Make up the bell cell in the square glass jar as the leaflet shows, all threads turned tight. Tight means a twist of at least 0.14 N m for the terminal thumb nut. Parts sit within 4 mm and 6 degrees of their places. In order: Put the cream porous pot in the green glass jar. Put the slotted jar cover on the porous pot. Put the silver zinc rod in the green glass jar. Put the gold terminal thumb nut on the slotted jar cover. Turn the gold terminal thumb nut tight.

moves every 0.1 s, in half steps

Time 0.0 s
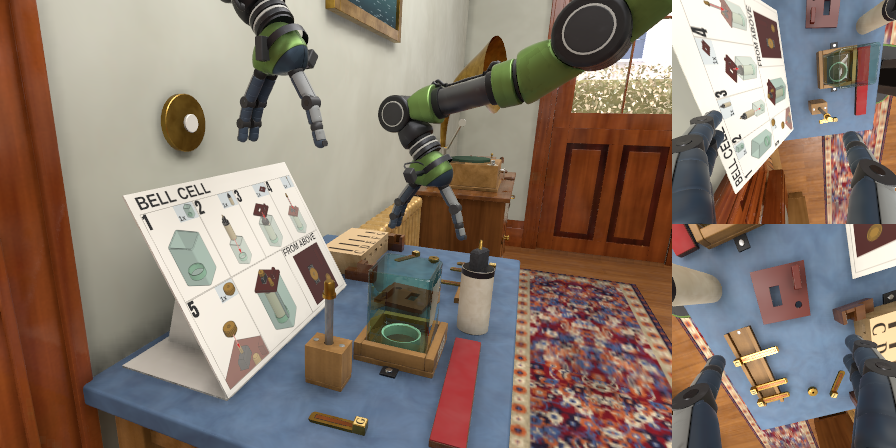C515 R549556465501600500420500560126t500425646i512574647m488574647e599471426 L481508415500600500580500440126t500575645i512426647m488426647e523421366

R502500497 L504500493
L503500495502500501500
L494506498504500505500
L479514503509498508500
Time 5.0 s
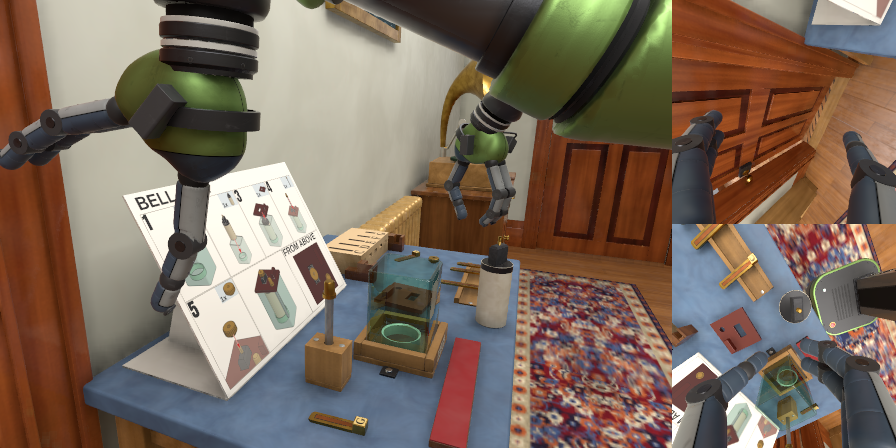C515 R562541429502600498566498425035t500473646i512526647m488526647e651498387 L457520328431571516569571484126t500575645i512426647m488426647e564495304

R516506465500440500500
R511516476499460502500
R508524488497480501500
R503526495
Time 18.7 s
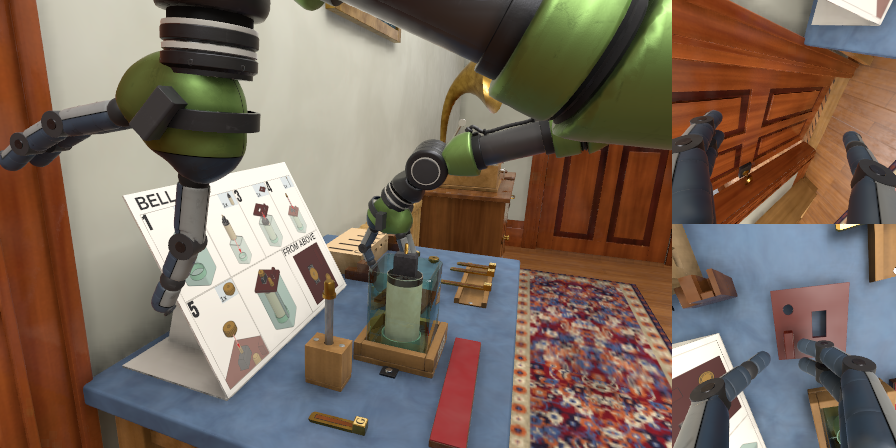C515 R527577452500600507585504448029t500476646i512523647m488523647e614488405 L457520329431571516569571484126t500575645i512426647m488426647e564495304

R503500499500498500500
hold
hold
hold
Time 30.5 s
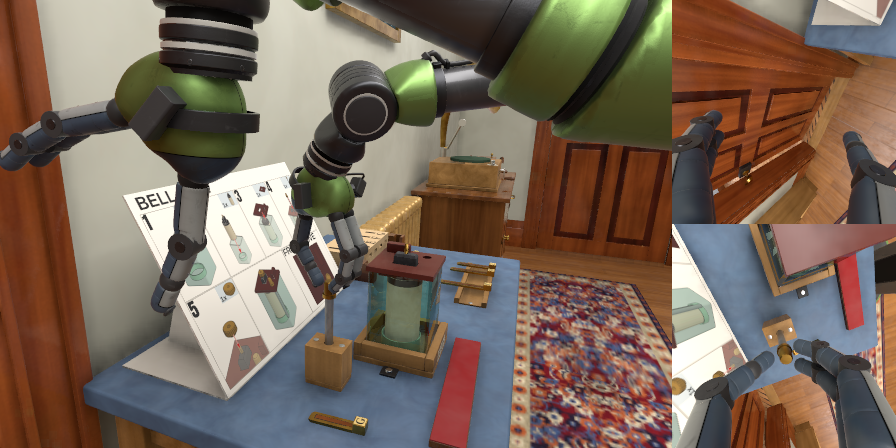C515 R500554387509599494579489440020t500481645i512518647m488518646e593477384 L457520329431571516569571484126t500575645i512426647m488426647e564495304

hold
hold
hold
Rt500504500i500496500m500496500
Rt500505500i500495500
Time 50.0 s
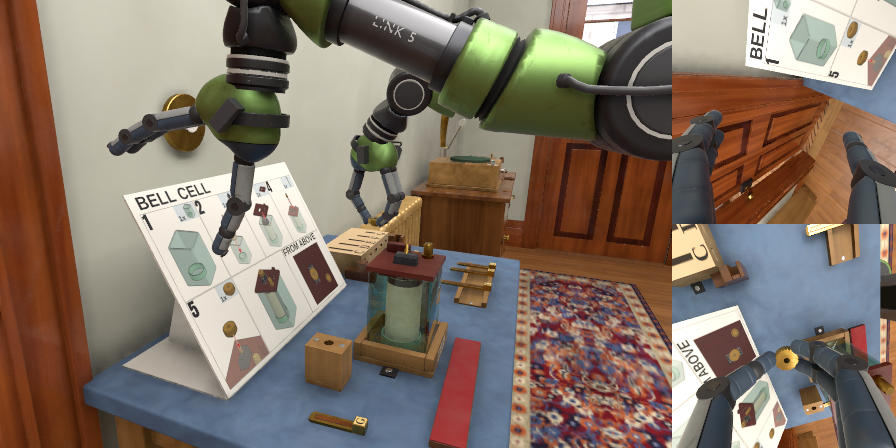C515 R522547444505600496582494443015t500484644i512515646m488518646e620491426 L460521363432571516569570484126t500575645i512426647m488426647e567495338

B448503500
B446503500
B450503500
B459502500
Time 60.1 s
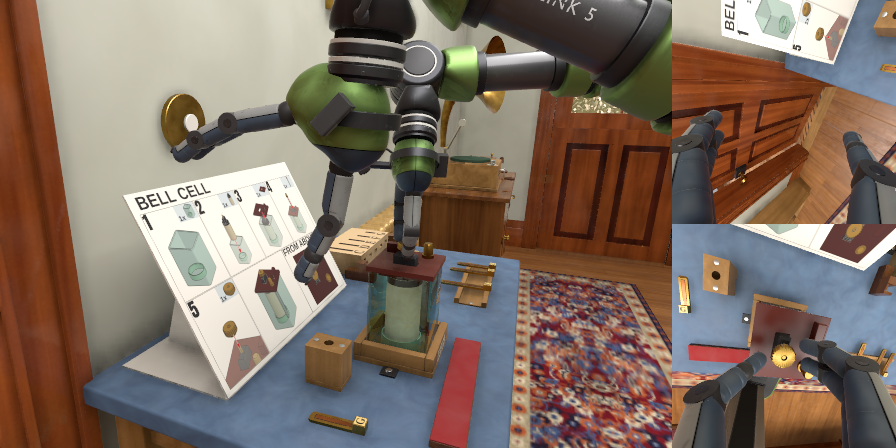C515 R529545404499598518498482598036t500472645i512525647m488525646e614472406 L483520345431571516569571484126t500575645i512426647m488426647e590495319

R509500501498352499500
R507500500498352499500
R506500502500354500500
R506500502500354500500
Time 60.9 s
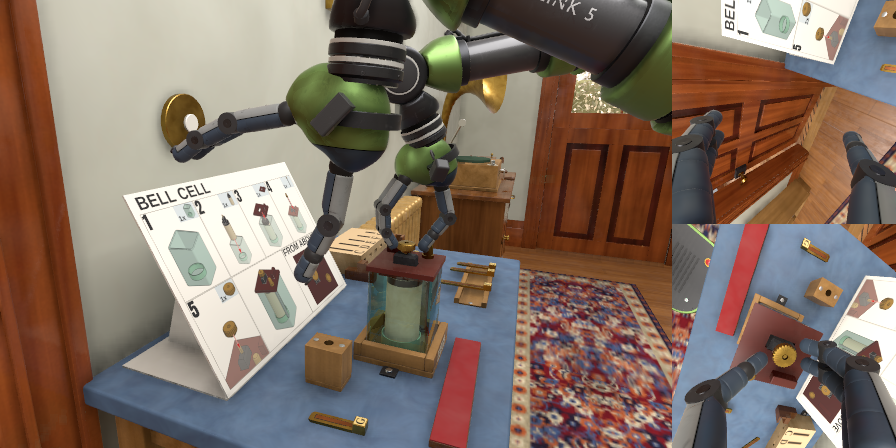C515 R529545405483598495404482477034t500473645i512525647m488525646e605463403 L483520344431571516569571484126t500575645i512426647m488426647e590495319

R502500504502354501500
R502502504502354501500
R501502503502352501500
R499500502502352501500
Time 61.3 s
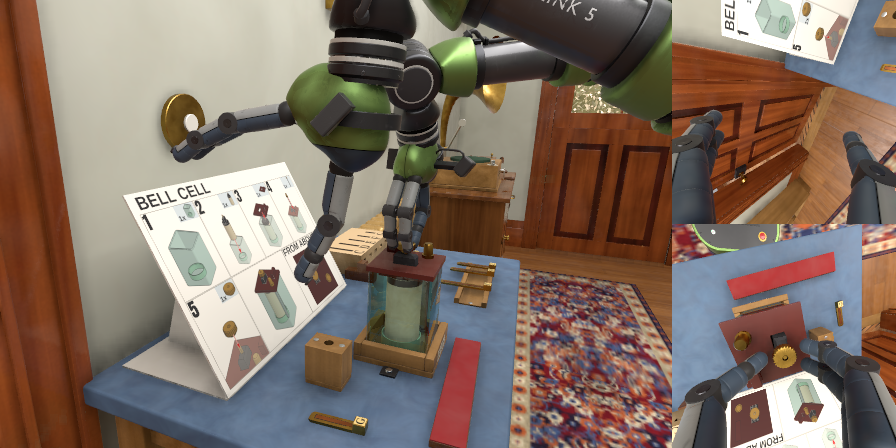C515 R529545405493598483458482411034t500473645i512525647m488525646e610469401 L483520344431571516569571484126t500575645i512426647m488426647e590495319

R499500502502352501500
R499500502502354501500
R500502500502354501500
R498502499501356503500
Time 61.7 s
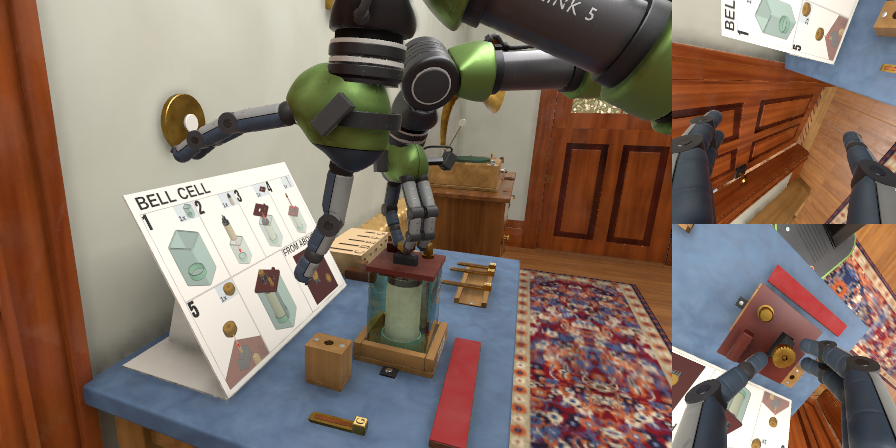C515 R528545405509598484543481412034t500473645i512525647m488525646e617475401 L483520344431571516569571484126t500575645i512426647m488426647e590495319

R498500499501368503500
R500500500499388504500
R500500500499428504500
R502502501501464503500
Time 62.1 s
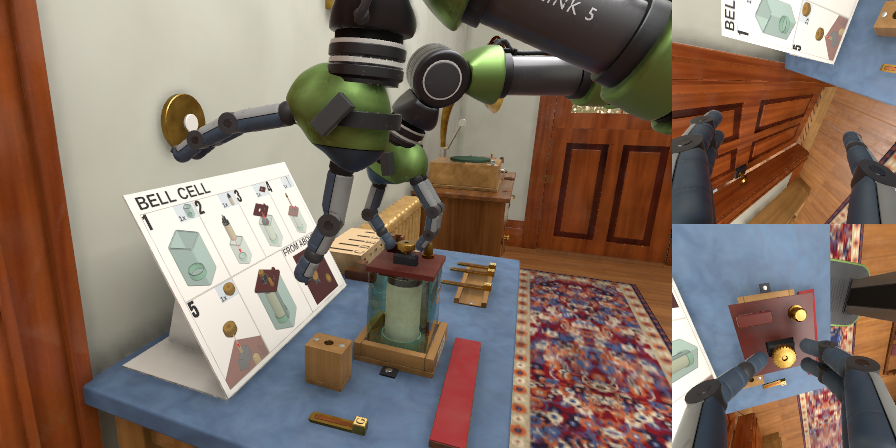C515 R528545405516598493590482460034t500473645i512525647m488525646e621479402 L483520345431571516569571484126t500575645i512426647m488426647e590495319

hold
hold
hold
Rt500503500i500496500m500496500
R503500502500502500500t500510500i500495500m500490500
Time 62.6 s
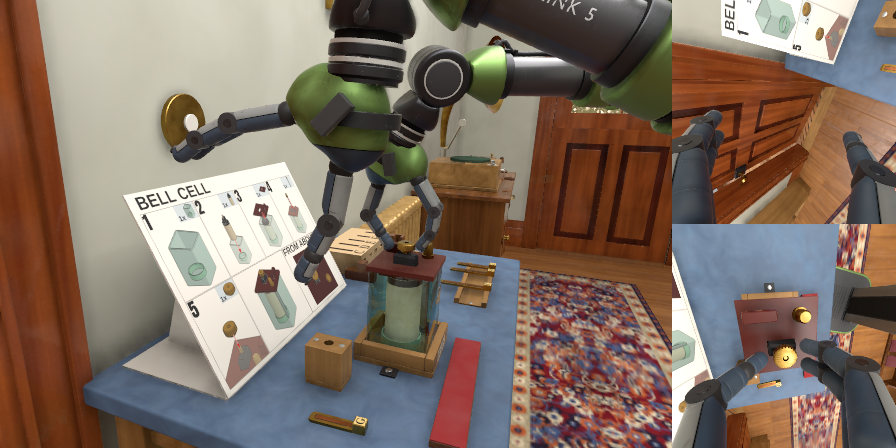C515 R528545405516598494592483465034t500474645i512525647m488525646e621479402 L483520344431571516569571484126t500575645i512426647m488426647e590495319

R503500502500504500500m500496500
R503500502500506500500t500504500i500495500m500495500
R504500501500506500500i500495500m500496500
R504500501500506500500i500495500m500496500
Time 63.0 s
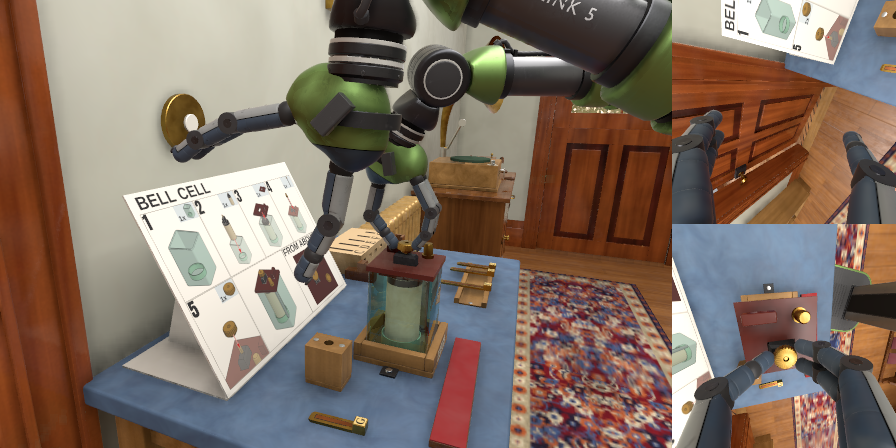C515 R528545405516598494591483462021t500481645i512519647m488519647e621479402 L483520344431571516569571484126t500575645i512426647m488426647e590495319

R504500501499510502500t500510497i500495498m500494498
R503502502499520502500t500516494i500492496m500491496
R503502502500546500500t500512496i500496498m500494497
R506502502500576500500i500495498m500492497
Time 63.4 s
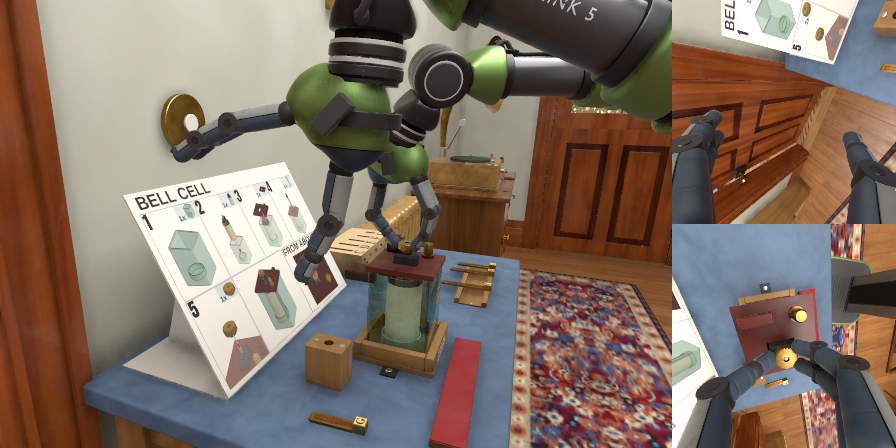C515 R528545405515599492588483455016t500483645i512516645m488518646e621479402 L483520344431571516569571484126t500575645i512426647m488426647e590495319

R506500502500608500500t500511496i500493498m500490497
R506500502500628500500i500492497m500489496
R506500502501640498500t500513495i500491497m500489496
R507500500501644498500t500514494i500490496m500487495
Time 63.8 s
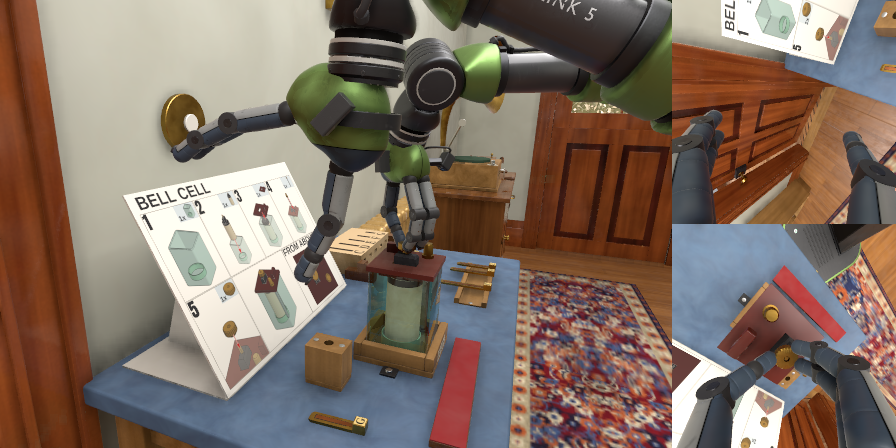C515 R529545406505598483532482407016t500484644i512516645m488518646e617475401 L483520345431571516569571484126t500575645i512426647m488426647e590495319

R507500500501646498500t500516493i500489496m500486495
R507500500501646498500t500517493i500488496
R506500499501646498500m500485495
R507500497499646497500
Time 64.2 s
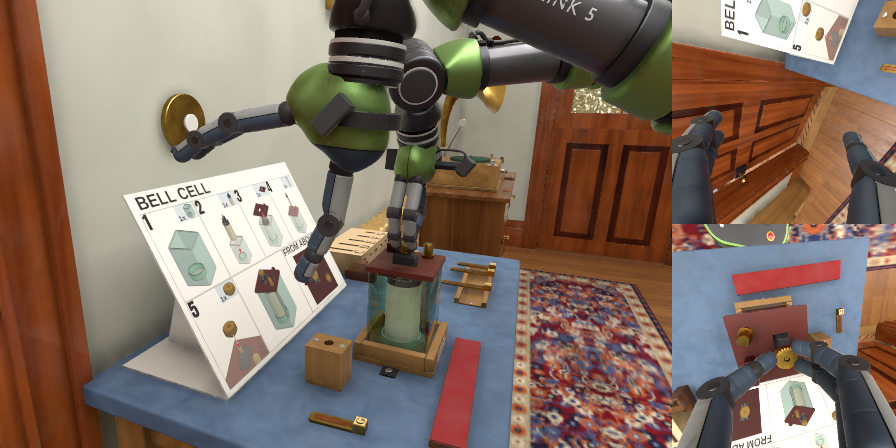C515 R529545405490598485448482416015t500484644i512516645m488518646e610469401 L483520344431571516569571484126t500575645i512426647m488426647e590495319

R507500497499646497500
R507500497498646499500
R505500496498644499500
R505500496498646499500t500515494
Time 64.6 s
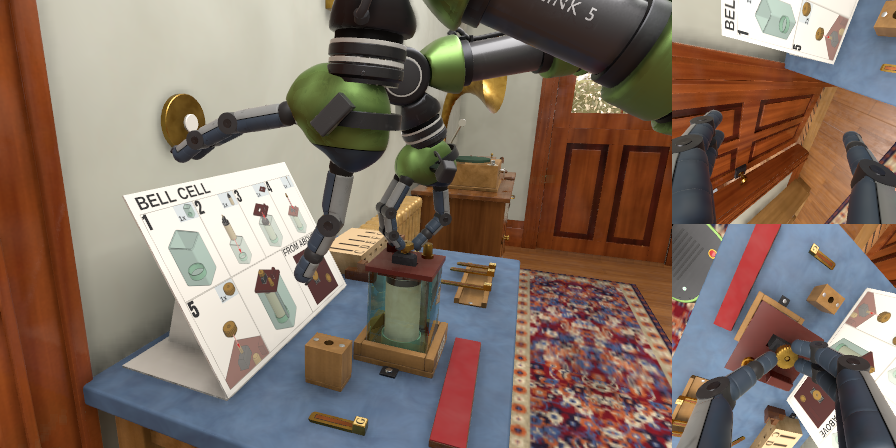C515 R529545405482598499403482486015t500484644i512516646m488518646e605463403 L483520344431571516569571484126t500575645i512426647m488426647e590495319

R502500497497646498500
R502500497496646499500
R501500498497646501500
R501502498497646501500t500515494i500490496m500487495
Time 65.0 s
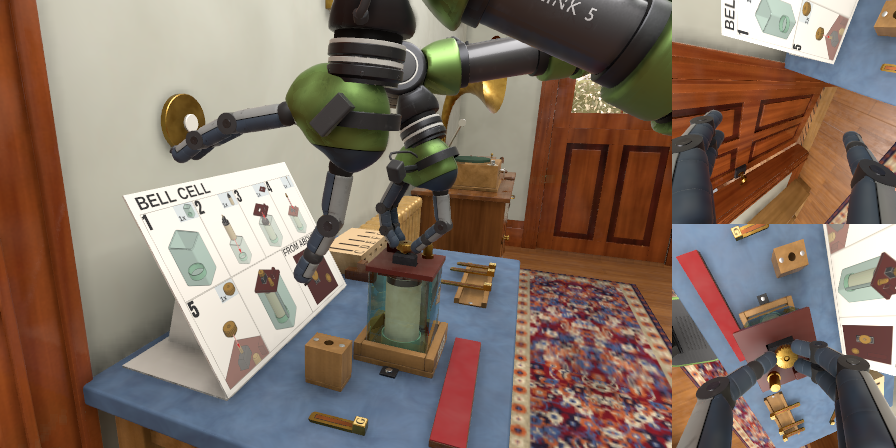C515 R529545404487598513427482566015t500484644i512516646m488518646e607465405 L483520344431571516569571484126t500575645i512426647m488426647e590495319

R500500500497646501500
R498500499496648502500
R497502501498648503500t500514494
R499502502498646503500
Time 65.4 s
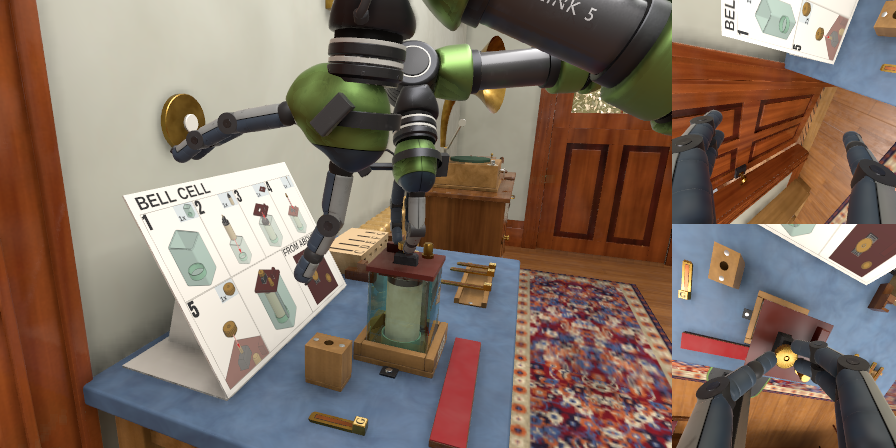C515 R529545404500598519494482598015t500484644i512516646m488518646e614472406 L483520344431571516569571484126t500575645i512426647m488426647e590495319

R499502502498646503500
R499500502498644503500
R498500503499632504500
R498502503499612504500
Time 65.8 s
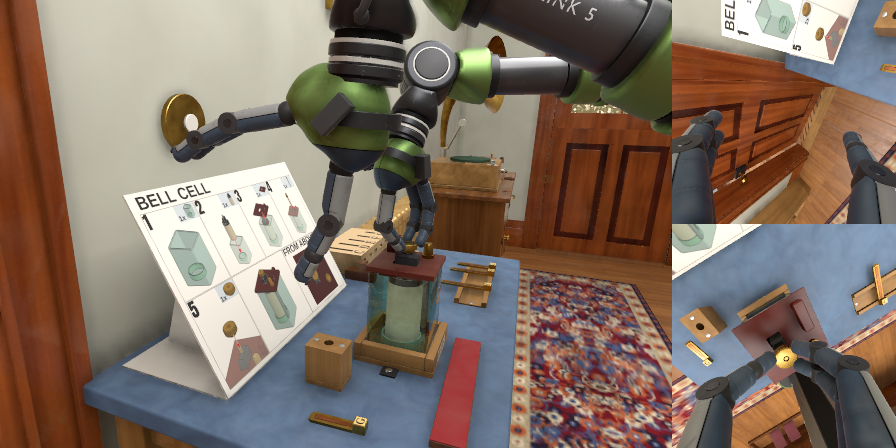C515 R528545405515598511578481560016t500484644i512516645m488517646e620478405 L483520345431571516569571484126t500575645i512426647m488426647e590495319

R499502502499572504500
R500500500
Rt500513495i500492497m500489495
Rt500510496i500495498m500491496
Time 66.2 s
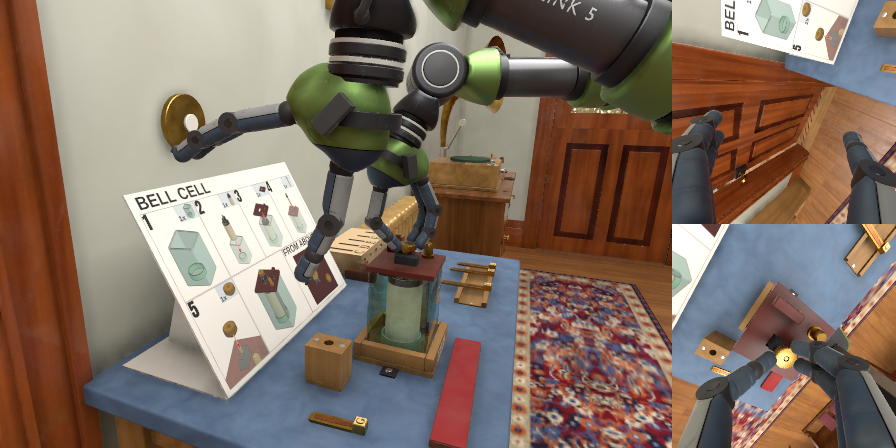C515 R528546405516599505593483532016t500484644i512516645m488518646e622479404 L483520345431571516569571484126t500575645i512426647m488426647e590495319

hold
Rt500508498i500496499m500493498
R503500499500500500500t500503499i500498499m500497499
R503500499500498500500t500499500i500501500m500501500
R504500501500496500500t500498500i500502500m500502500
R504500501500488500500t500497500i500503500m500503500
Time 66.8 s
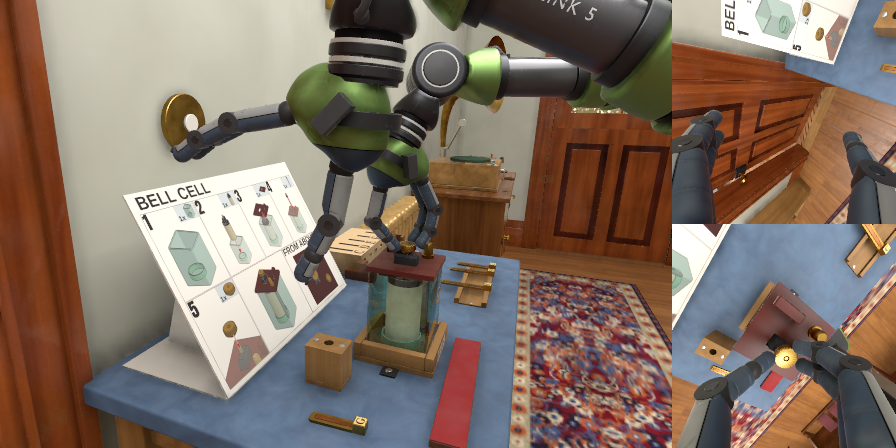C515 R528545405516599506592483534020t500481645i512518646m488520646e622479404 L483520344431571516569571484126t500575645i512426647m488426647e590495319

R504502501500460500500t500496500i500504500m500504500
R504502498500428500500t500493500i500506500m500505500
R504500498500394500500t500492500
R505500496500372500500t500495501i500504501
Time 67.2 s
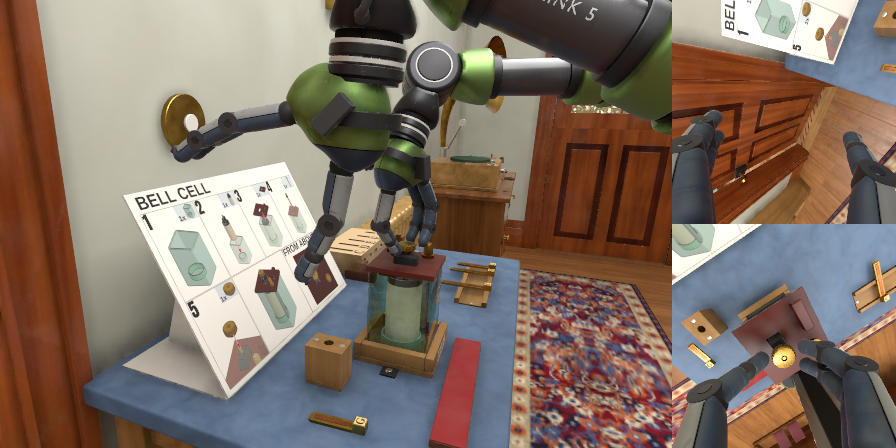C515 R528545405512598513567482572033t500474645i512523646m488524646e620478405 L483520344431571516569571484126t500575645i512426647m488426647e590495319

R507500497499358502500m500502501
R507500497499354502500i500502501
R506500499497352501500
R506500499498354499500
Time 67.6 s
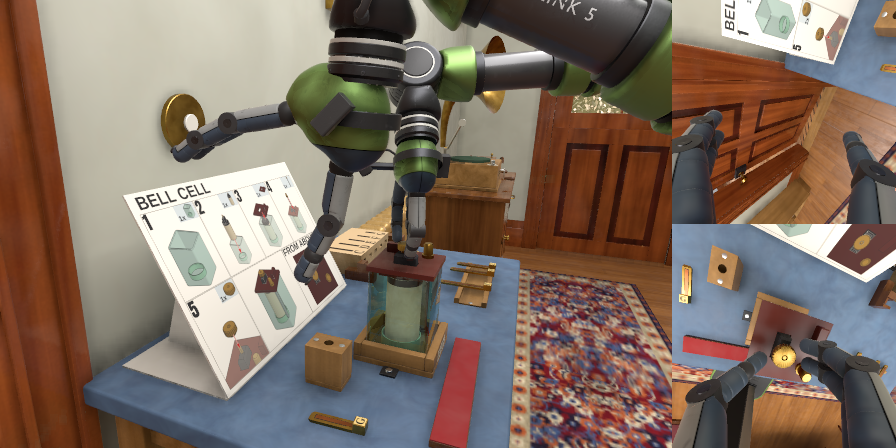C515 R529546404497598518487482598035t500473646i512525647m488526647e614473406 L483520344431571516569571484126t500575645i512426647m488426647e590495319

R507500500498354499500
R507500500500354500500
R508498503500352500500
R508500503501352498500
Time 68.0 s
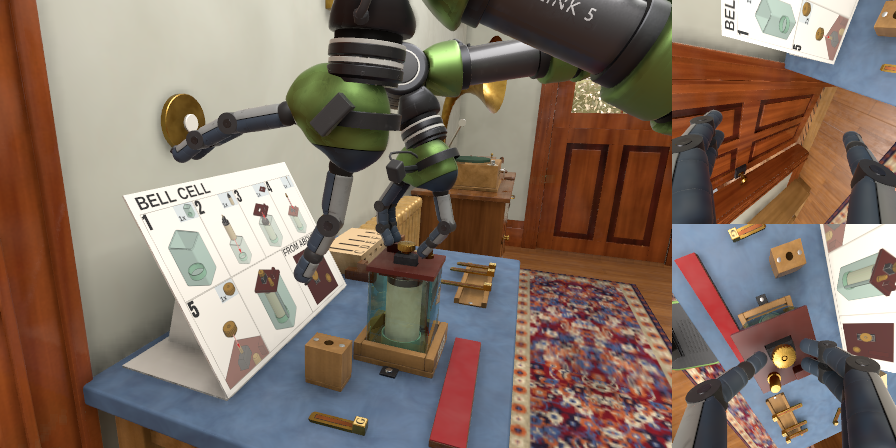C515 R529546405484598509416482551036t500473646i512525647m488526647e607466405 L483520344431571516569571484126t500575645i512426647m488426647e590495319

R505498503501352498500
R505500503501354498500
R504500505501354498500
R504500505501352498500
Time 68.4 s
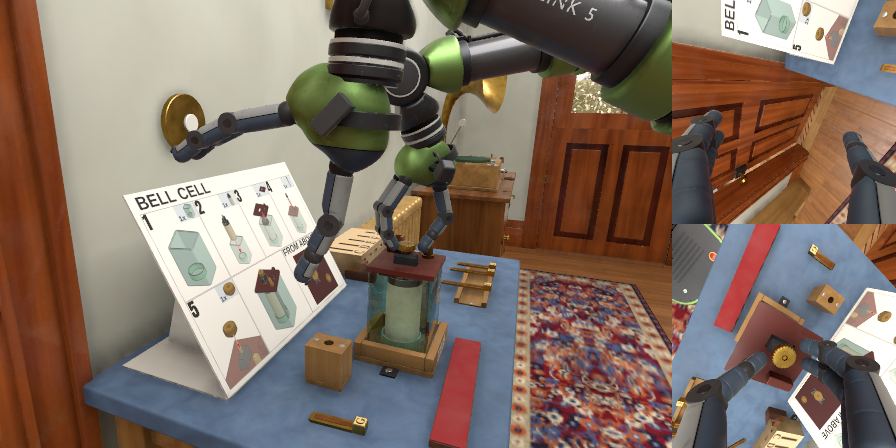C515 R529546405483598494407482467036t500473646i512525647m488526647e605463403 L483520344431571516569571484126t500575645i512426647m488426647e590495319

R502500504502352501500
R501500503502352501500
R501500503502354501500
R499500502502354501500
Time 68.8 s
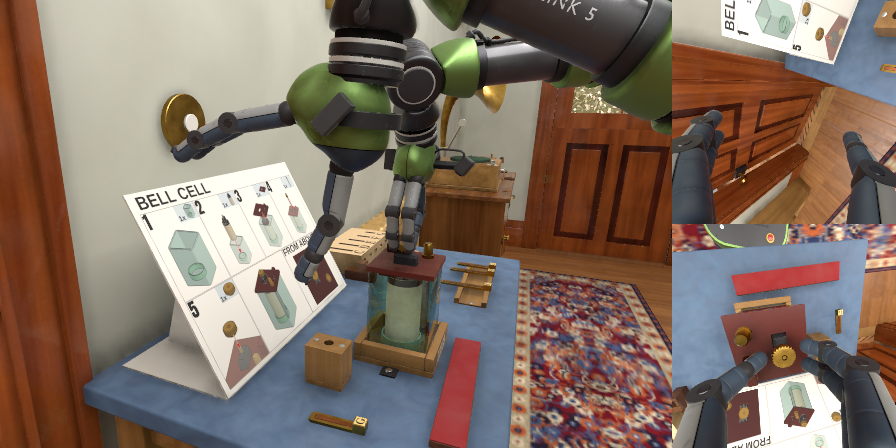C515 R529545405495598483468482407036t500473646i512526647m488526647e610469401 L483520344431571516569571484126t500575645i512426647m488426647e590495319

R499502502502352501500
R499502502503352502500
R500502500502352504500
R500500500501356503500
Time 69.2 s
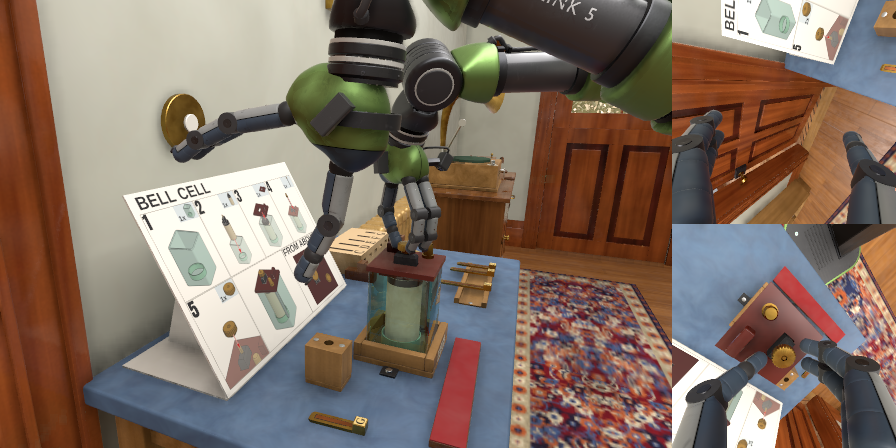C515 R528546405510598485553482417036t500473646i512526647m488526647e617476401 L483520344431571516569571484126t500575645i512426647m488426647e590495319

R498500499501370503500
R498500499501390503500
R500502500501428503500
R502500501501464503500
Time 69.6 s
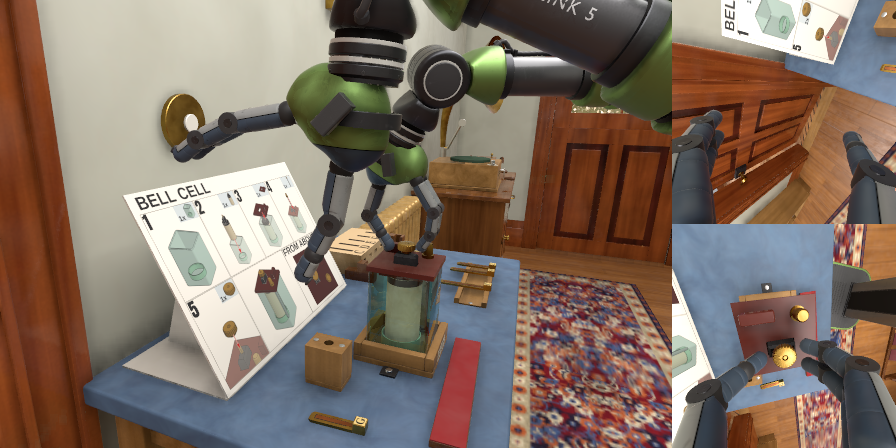C515 R528546405516598494591483462036t500473646i512526647m488526647e621479402 L483520345431571516569571484126t500575645i512426647m488426647e590495319

hold
hold
hold
Rt500505500i500496500m500495500
R503502502500502500500t500506500i500495500m500494500
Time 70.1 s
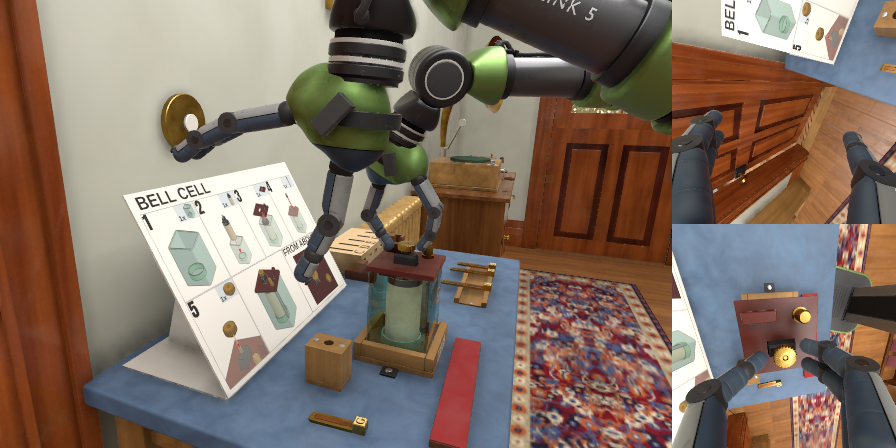C515 R528545405516599494592483464034t500473646i512525647m488525647e622479402 L483520344431571516569571484126t500575645i512426647m488426647e590495319

R503502502500504500500i500495500
Rt500506500i500495500m500494500
R503500499500506500500t500505500i500495500m500494500
R503500499500506500500t500503499i500498499m500497499
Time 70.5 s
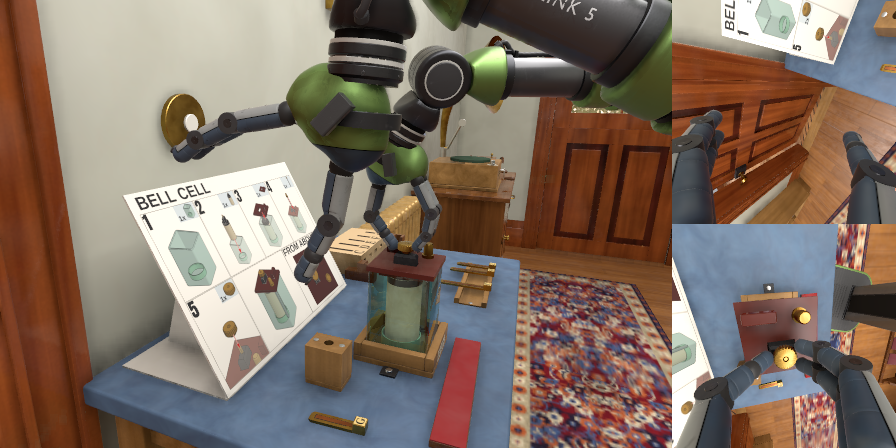C515 R528546405516599494591483462021t500480646i512519647m488519647e622479402 L483520344431571516569571484126t500575645i512426647m488426647e590495319

R503500499500512500500t500509496i500493498m500492497
R503500499500520500500t500511495i500492497m500491496
R504500501500546500500i500493498
R506500502500576500500t500510496m500491497
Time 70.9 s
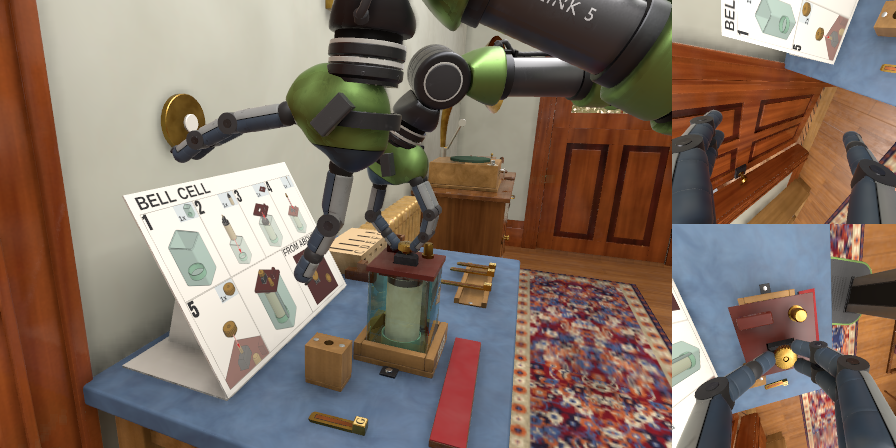C515 R528546405515598492585483451017t500483644i512516646m488518646e621479402 L483520345431571516569571484126t500575645i512426647m488426647e590495319

R506500502500606500500t500511496i500493498m500490497
R506500502500628500500i500492497
R505500503500640500500t500512496m500489496
R505500503500644500500t500514495i500490497m500487496
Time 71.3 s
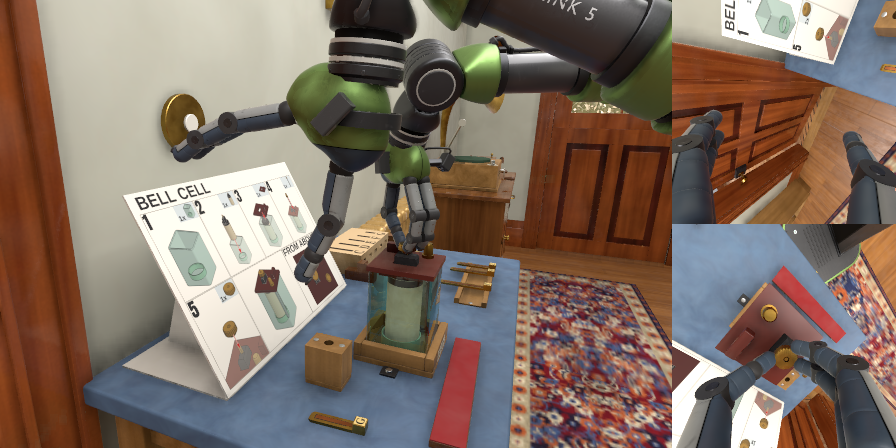C515 R529546405506598483532482407016t500483644i512516646m488517646e617475400 L483520344431571516569571484126t500575645i512426647m488426647e590495319

R506500502501646498500t500516494i500489496m500486495
R507500500501646498500
R507500500501646498500t500515494
R508500498501644498500t500514494i500490496
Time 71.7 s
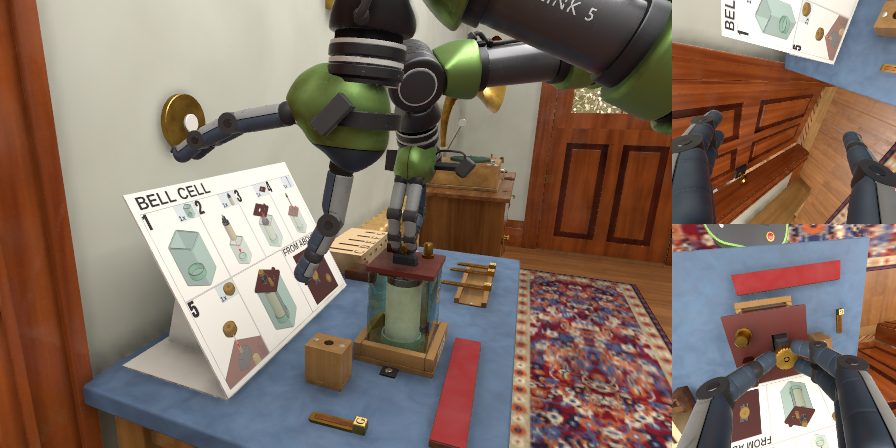C515 R529546405490598485448482416015t500484644i512516646m488517646e610468401 L483520345431571516569571484126t500575645i512426647m488426647e590495319

R507498497499644497500
R505500496498646499500
R505500496498646499500t500513495m500487495
R505500496498646499500
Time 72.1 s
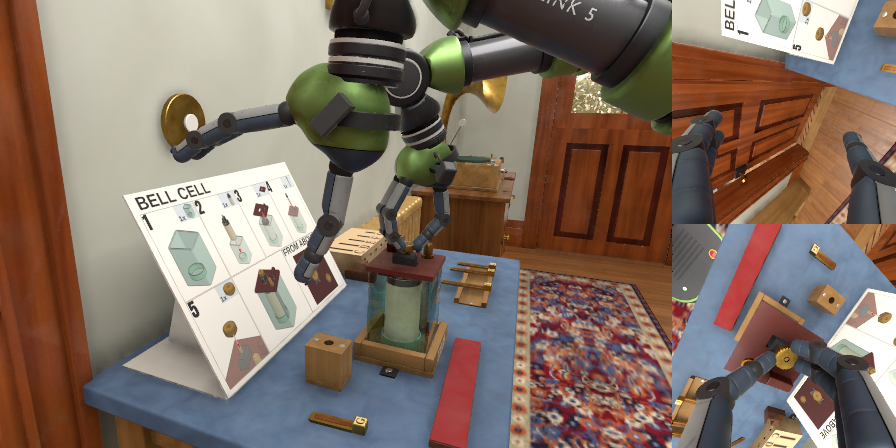C515 R529546405482598499403482486015t500484644i512516646m488517646e605463403 L483520344431571516569571484126t500575645i512426647m488426647e590495319

R502500497498646499500
R502500497497646501500
R501500498497646501500
R500500500497646501500
